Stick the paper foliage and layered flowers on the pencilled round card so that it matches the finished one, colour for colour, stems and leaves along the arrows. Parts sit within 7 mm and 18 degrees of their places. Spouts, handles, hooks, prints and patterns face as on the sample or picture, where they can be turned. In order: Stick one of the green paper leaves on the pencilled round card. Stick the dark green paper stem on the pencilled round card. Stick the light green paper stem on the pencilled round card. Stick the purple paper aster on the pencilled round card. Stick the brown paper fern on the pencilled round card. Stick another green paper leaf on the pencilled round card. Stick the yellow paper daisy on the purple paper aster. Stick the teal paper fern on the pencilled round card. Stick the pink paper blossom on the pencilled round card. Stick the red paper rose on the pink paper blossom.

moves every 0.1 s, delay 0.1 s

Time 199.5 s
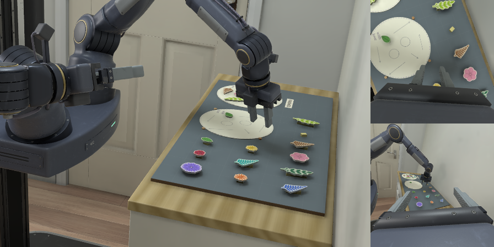C523 R476588502572507569566462435110e364595496 L564648594527593526569500428037e494557621

L511499468500520500500
L511499468499520500500
L512500468499520500500
L512500468500520499500
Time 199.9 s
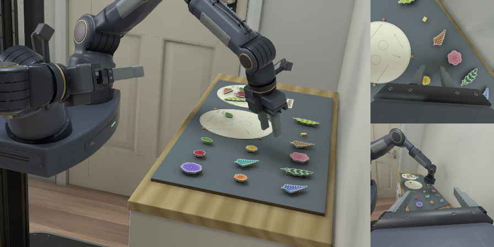C523 R476588502572507569566462435110e364595496 L569648582532593518549500413037e497562618

L511499469500520499500
L510500467500521499500
L511502467499521500500
L511506469499520500500
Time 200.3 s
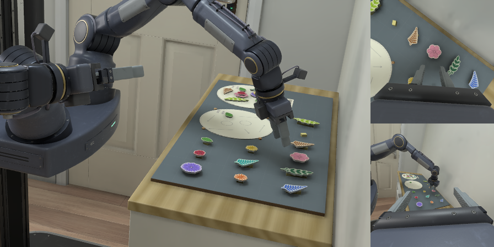C523 R476588502572507569566462435110e364595496 L573648568537593509522500402037e500568615

L510508471500519500500
L507509475500519499500
L506508480500519499500
L504505490499513499500
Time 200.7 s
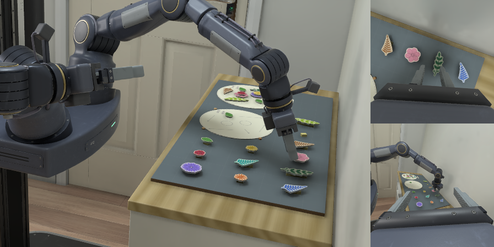C523 R476588502572507569566463435110e364595496 L578652556538593497491501400037e504577612

L501504496499507500500
L499502499
hold
hold
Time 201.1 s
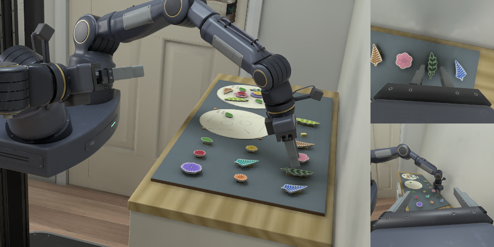C523 R476588502572507569566462435110e364595496 L578654554537593494484500401037e504578612

hold
hold
L502506501
L504512500
L505514500
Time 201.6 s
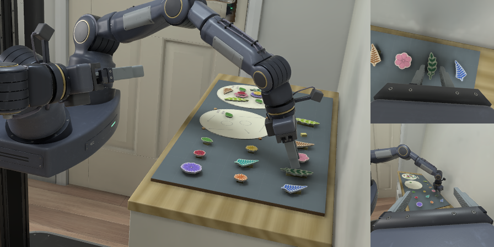C523 R476588502572507569566462435110e364595496 L579656554537593494485500401037e505580612

L504511500
L502507500
L501505501
L500502501
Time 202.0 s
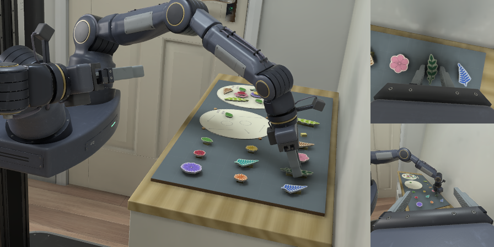C523 R476588502572507569566462435110e364595496 L581660554537593494485500401037e506583611

L500500501
hold
L499499501500500500489
L499499501
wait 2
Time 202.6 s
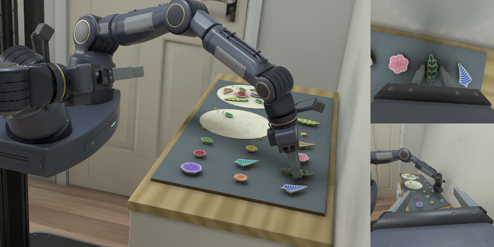C523 R476588502572507569566462435110e364595496 L581660553537593494485500401037e506583611

hold
hold
L500499502
L500499504
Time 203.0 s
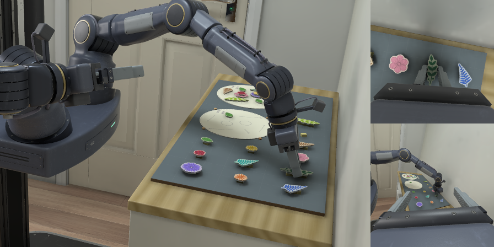C523 R476588502572507569566462435110e364595496 L581660554537593494484500401028e506583611

L500499507
L501499509
L501497510
L501492508
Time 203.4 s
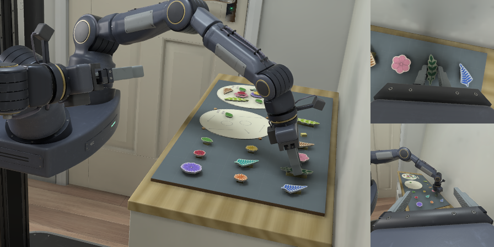C523 R476588502572507569566462435110e364595496 L581659556537593494484500401027e506581613

L500490505
hold
hold
hold
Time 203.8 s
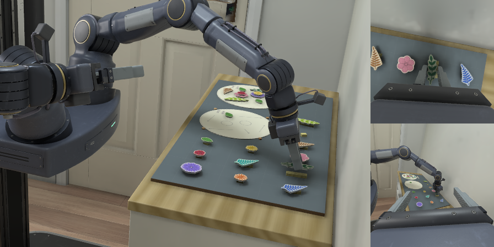C523 R476588502572507569566462435110e364595496 L581657557537593494485500401027e506580614

hold
L499493503
L498486508500499500500
L496483519500498500500
L493485531500498500500
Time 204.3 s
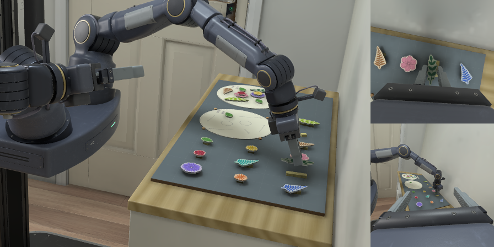C523 R476588502572507569566462435110e364595496 L581653560537593495486500401027e505575616

L490487545500498500500e496463533
L488489555500498500500
L487493559500497500500
L487496559500497500500
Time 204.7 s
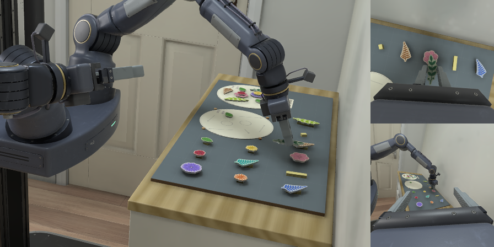C523 R476588502572507569566462435110e364595496 L576649580538592496489500401027e502560630

L487498559500497500500
L486498560
L486499561500498501500
L487500558500497501500
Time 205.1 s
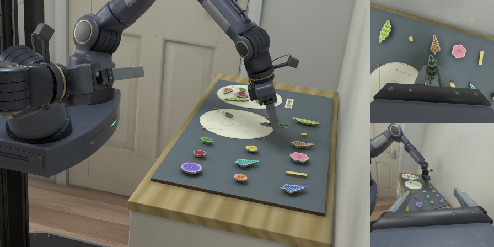C523 R476588502572507569566462435110e364595496 L570648604538592497492500400027e497549645

L487502558
L487504559501498500500
L487507558500497500500
L488510553500497500500
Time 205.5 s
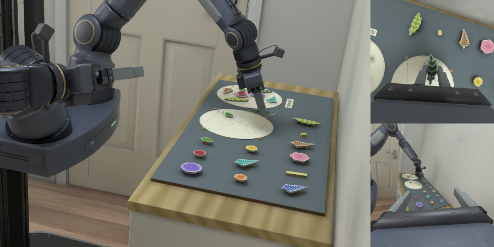C523 R476588502572507569566462435110e364595496 L565650627538593498496500400027e492544658

L490511545500497500500
L493511535
L495509521
L498506510500499500500
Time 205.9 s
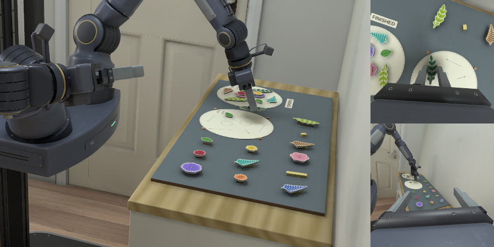C523 R476588502572507569566462435110e365595496 L562655642538593499499500400027e490543664

L499503503
hold
L499500501
hold
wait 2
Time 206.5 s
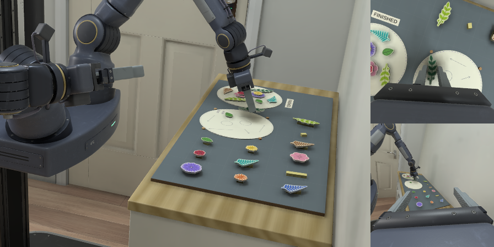C523 R476588502572507569566462435110e365595496 L562656642538593499499500400027e491544664

L499505500
L499511500
L499513500
L499510501
L500506501500500500500
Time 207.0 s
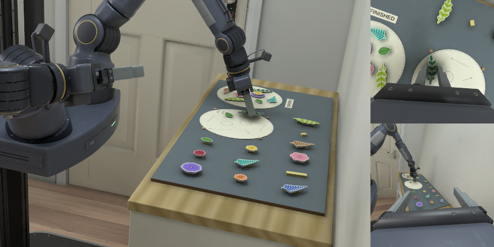C523 R476588502572507569566463435110e364595496 L562660642538593500499500400027e493545661

L499503501
hold
L499501501500500500504
hold
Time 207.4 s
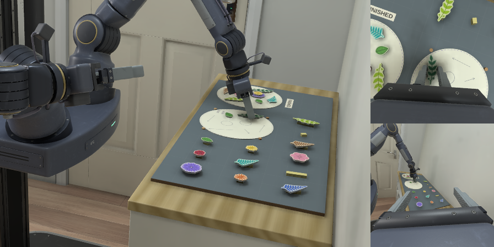C523 R476588502572507569566462435110e364595496 L562661642538593500499500400027e494546661

L500500501
hold
hold
L499499501
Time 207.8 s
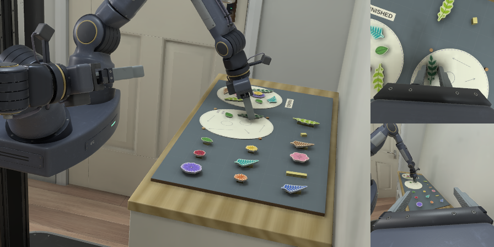C523 R476588502572507569566462435110e365595496 L562661642538593500499500400031e494546661

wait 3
L500498501
L499496501
L499493501
L499490500500500500506
L502486500500502500500
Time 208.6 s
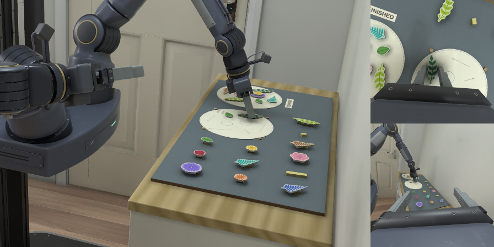C523 R476588502572507569566462435110e364595496 L562659642538593500499500400031e492545662

L506484500500504500500
L517485499500507500500
L530487496500510501500
L544490495500512501500
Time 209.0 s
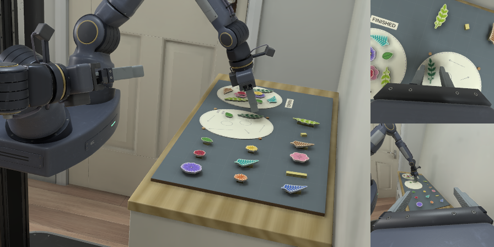C523 R476588502572507569566462435110e364595496 L566653641537593497492500400037e494546667

L553492494500513501500
L556497493500513500500
L553501493500512500500
L544504494500512500500
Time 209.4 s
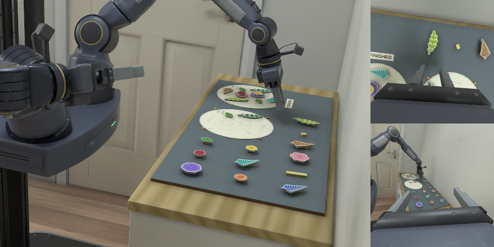C523 R476588502572507569566462435110e364595496 L590651638535593490472500404037e506559669

L534505496500511500500
L519504498500508499500
L509502500500504499500
L502500500499502499500
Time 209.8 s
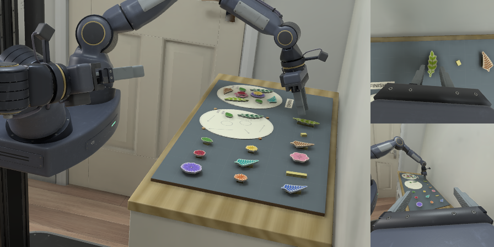C523 R476588502572507569566462435110e364595496 L600653637533594487462500408037e513567670

hold
hold
L500500501
hold
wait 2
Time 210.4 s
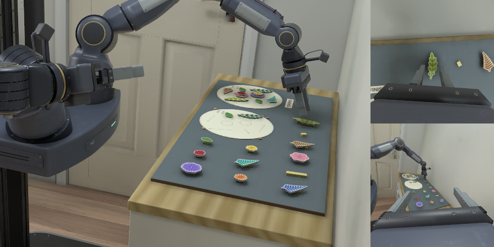C523 R476588502572507569566462435110e364595496 L600654637533593486461500408037e513568670

L500506500
L502512499500499500500
L503514498
L503510499
L502507500
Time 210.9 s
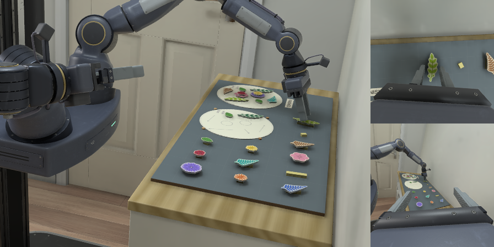C523 R476588502572507569566462435110e364595496 L602659636533593486461500408037e515571669

L502505501
hold
L500501500
hold
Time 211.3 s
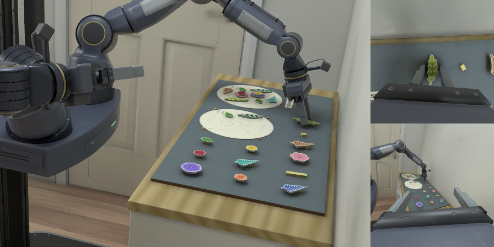C523 R476588502572507569566462435110e364595496 L602660636533593486461500408037e516572668

L499500500500500500489
L499499501
hold
hold
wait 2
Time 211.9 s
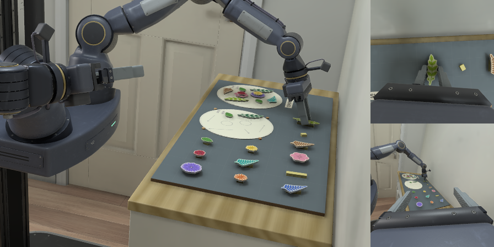C523 R476588502572507569566462435110e364595496 L602660636533593486461500408028e516572668

L499500500
L498500498
L497500496e500501500
L497499495e500501500
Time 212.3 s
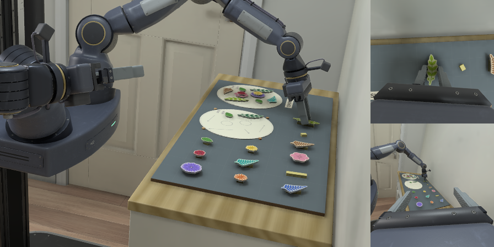C523 R476588502572507569566462435110e364595496 L602660636533593486462500408028e516572668

L496496493
L495491492
L495490491
hold
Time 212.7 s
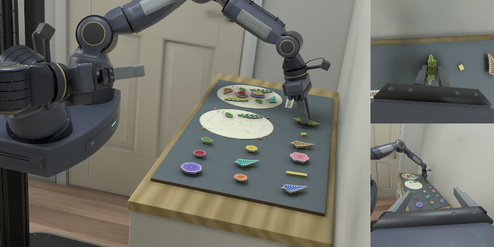C523 R476588502572507569566462435110e364595496 L601657633533593486461500408026e515570668

hold
hold
hold
hold
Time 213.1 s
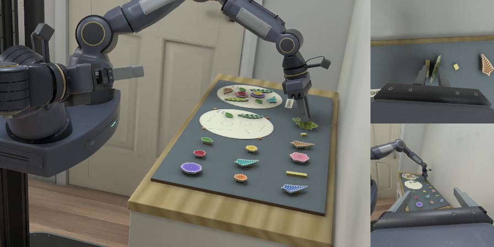C523 R476588502572507569566462435110e364595496 L601657633533593486461500408026e515570668

hold
hold
hold
hold
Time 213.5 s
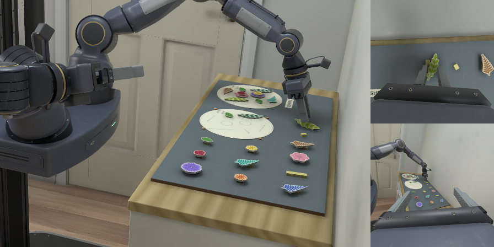C523 R476588502572507569566462435110e364595496 L601657633533593486461500408026e515570668

L499499501502502500509
L499500500505505500500
L499501499508509499500
L500501498511513499500
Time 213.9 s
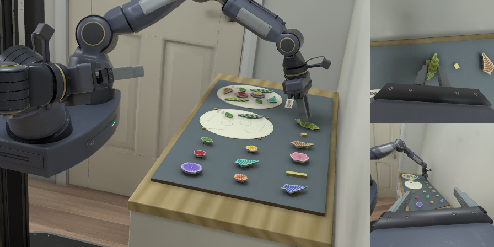C523 R476588502572507569566462435110e364595496 L601657633533594490455506411035e515571666

L499501498513515499500
L499501499513514499500
L499500500509510499500
L500500500504505499500
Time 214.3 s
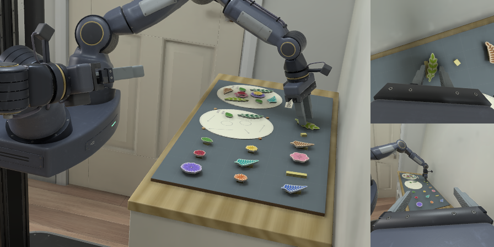C523 R476588502572507569566462435110e364595496 L601658632532595499441519422035e516571661

L501503501
L501505501501500500500
L502506501
L501505500500500500500
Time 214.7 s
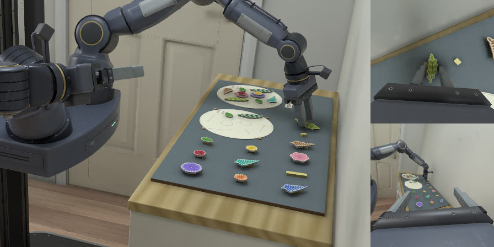C523 R476588502572507569566462435110e364595496 L601659632533594500439522424035e517572660

L501503501
L500501501
L500501501
L500500501500500500491
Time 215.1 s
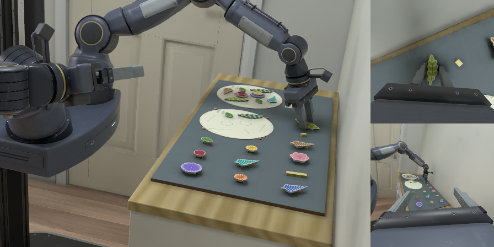C523 R476588502572507569566462435110e364595496 L602661632533594500439521424035e517573660

hold
hold
hold
L499500501
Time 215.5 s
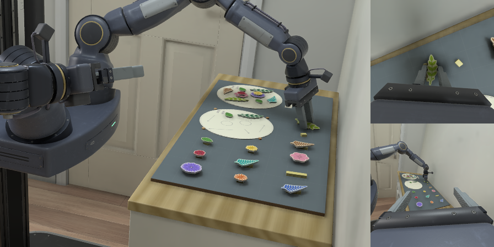C523 R476588502572507569566462435110e364595496 L602661632533595500439521424028e517573660

hold
hold
L499499500
L499497500
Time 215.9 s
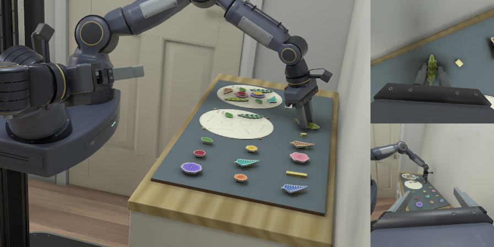C523 R476588502572507569566462435110e364595496 L602661632533594500439522424027e517573660

L499495500499500500500
L499494499498500500500
L499493499493500501500
L499491500489501502500
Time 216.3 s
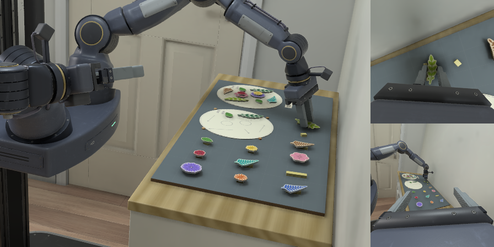C523 R476588502572507569566463435110e364595496 L602659631532595497439518423026e517573662

L500490501486501503500
L499492499486501503500
L499494500489500502500
L499496500494500501500
